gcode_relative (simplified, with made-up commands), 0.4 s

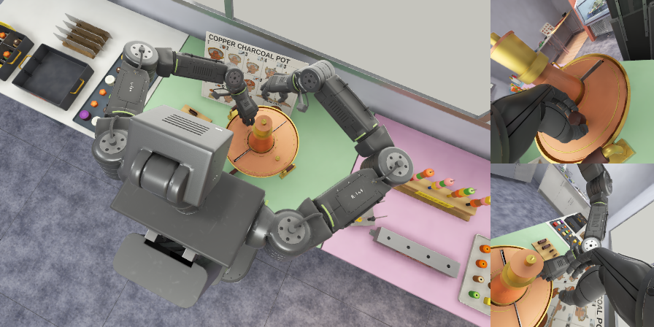R 469 -26 377, 3 3 -100, -9 100 3, 30, tips 13 18 105, 20 61 105, 6 60 105, -9 34 55, -18 33 50. L 436 58 189, 0 0 -100, 47 89 1, 25, tips 19 -19 104, 19 -56 105, 5 -55 105, -8 -34 49, -18 -34 43. Base. Camera 24 -140 1228, 24 12 -96, 43 -90 0

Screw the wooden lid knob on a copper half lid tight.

T1 G91 G1 X-0.3 Y0.4 Z0.1 A0.0 B0.0 C0.0 S30.3
T2 G91 G1 X-0.7 Y0.4 Z0.1 A-0.6 B0.1 C15.9 S31.3
T2 M100 (thumb) -4.8 -0.1 0.0
T2 M100 (index) 0.9 -3.1 0.0
T2 M100 (middle) 1.0 -3.9 0.0
T2 M100 (ring) 0.1 0.3 5.1
T2 M100 (little) 0.6 1.6 4.2
